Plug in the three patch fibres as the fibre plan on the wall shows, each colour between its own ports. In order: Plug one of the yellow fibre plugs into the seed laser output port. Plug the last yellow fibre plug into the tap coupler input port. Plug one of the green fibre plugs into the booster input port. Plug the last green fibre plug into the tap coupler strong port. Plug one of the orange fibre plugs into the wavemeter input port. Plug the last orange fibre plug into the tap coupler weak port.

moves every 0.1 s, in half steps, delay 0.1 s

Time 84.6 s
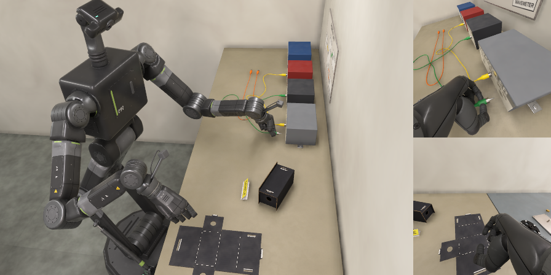C539 R466734450530591530571500429012t517528606i518566607m506544574r490540566l478539560e366730450 L556772588534591475484480403002t518466606i518444608m507455563r489457556l478458551e469742612

L514496502
L511496502500498500500
L510498501
L508498499
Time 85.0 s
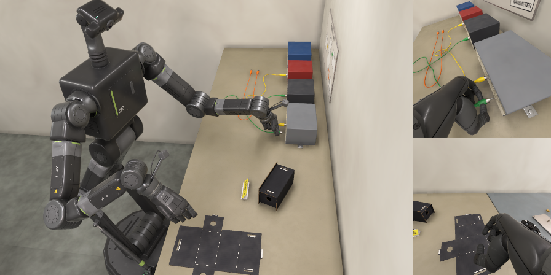C539 R466734450530591530571500429012t517528606i518566607m506544574r490540566l478539560e366730450 L560771588533591476486479403002t518466606i518444608m507455563r489457556l478458551e472738609

L506498500
hold
Lt501493497i501507496
L502498501t502492496i502508495
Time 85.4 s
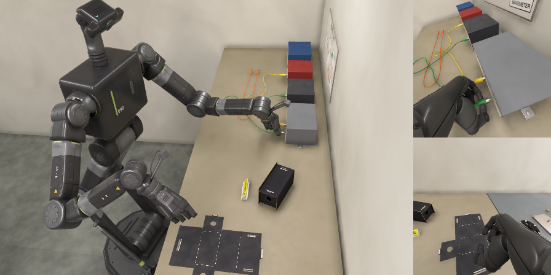C539 R466734450530591530571500429012t517528606i518566607m506544574r490540566l479539560e366730450 L561771587533591476486479403002t518466606i518444608m507455563r489457556l478458551e473738609

Lt502490495i502510494
L504498501t503483491i504515490m500500501r500500501l501500501
L508498499t504475484i505522483
L510498498t504472480i506525479
